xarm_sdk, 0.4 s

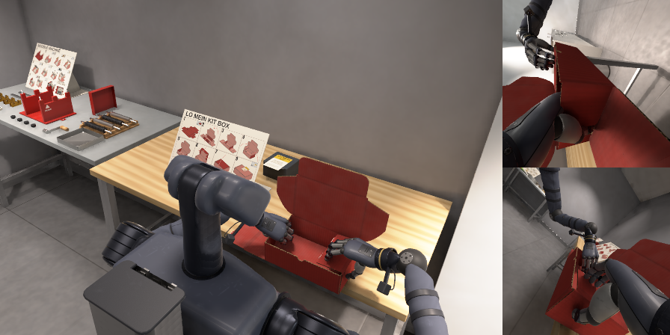R 502 -129 874, 16 47 -87, 1 88 47, 61, tips 15 8 125, 21 85 125, 4 83 125, -12 81 122, -28 82 109. L 573 95 820, 66 -4 -75, 7 100 0, 0, tips 15 -41 124, 21 -55 125, 4 -53 125, -13 -52 121, -28 -51 110. Base. Camera -378 -363 1696, 74 46 -50, 54 -84 2
right.set_servo_cartesian([501.6, -128.5, 874.1, 151.4, 7.8, 175.2])
right.set_gripper_position(538)
right.move_thumb(15.1, 8.4, 124.8)
right.move_index(21.0, 85.0, 125.4)
right.move_middle(4.0, 83.4, 125.4)
right.move_ring(-12.3, 80.9, 121.8)
right.move_little(-27.6, 82.4, 109.2)
left.set_servo_cartesian([573.2, 95.5, 820.2, 179.9, 41.2, 176.1])
left.set_gripper_position(0)
left.move_thumb(14.7, -41.2, 124.1)
left.move_index(20.8, -54.6, 125.2)
left.move_middle(3.9, -53.4, 124.6)
left.move_ring(-12.5, -52.2, 120.7)
left.move_little(-27.5, -50.9, 109.6)
base.move(0.0, 0.0, 0.0)

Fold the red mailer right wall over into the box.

right.set_servo_cartesian([504.1, -128.9, 860.8, 163.0, 5.5, 178.0])
right.set_gripper_position(442)
right.move_thumb(15.0, 16.4, 124.8)
right.move_index(21.1, 79.5, 125.3)
right.move_middle(3.8, 79.0, 125.2)
right.move_ring(-12.3, 77.7, 121.8)
right.move_little(-27.7, 79.5, 109.2)
left.set_servo_cartesian([575.0, 98.0, 809.4, 180.0, 41.6, 175.9])
left.move_thumb(16.9, -61.5, 116.0)
left.move_index(20.0, -44.4, 121.2)
left.move_middle(4.2, -49.4, 122.6)
left.move_ring(-12.1, -50.9, 120.3)
left.move_little(-27.9, -50.4, 109.2)
